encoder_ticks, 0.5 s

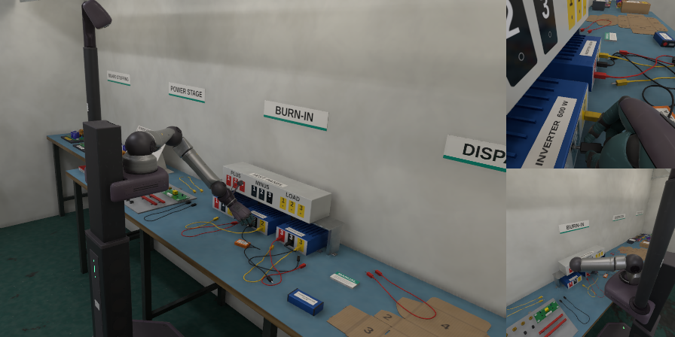R joints -37 96 -48 94 1 -1 146, 568 -154 40, 54 -7 -84, -13 -99 0, 0, tips 6 39 122, 16 59 126, 7 45 63, -10 43 56, -22 42 51. Torso joints 855. Base. Camera -694 -1472 887, 66 69 -29, 74 -68 5
1631,3137,1506,3112,2058,2032,3711,0,6,39,122,16,59,126,7,45,63,-10,43,56,-22,42,51,855,0,0,2048

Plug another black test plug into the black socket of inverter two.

1602,3171,1500,3164,2075,1932,3714,5,7,34,122,15,63,125,7,45,63,-10,43,56,-21,41,51,855,0,0,2048
